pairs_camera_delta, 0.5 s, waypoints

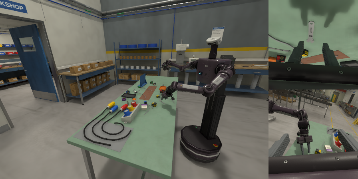R 415 -271 1472, -20 41 -89, -94 -34 5, 110. L 354 112 1345, -18 56 81, -94 16 -32, 42. Base. Camera 652, -4 -94 -35

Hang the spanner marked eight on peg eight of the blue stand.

R: position x=+0 y=+0 z=+0 rotation rx=+0.0 ry=-0.1 rz=+0.1 | L: position x=+0 y=+5 z=+2 rotation rx=+0.0 ry=-0.1 rz=+0.1 | base forward=+0 left=+0 turn_left=+0.0
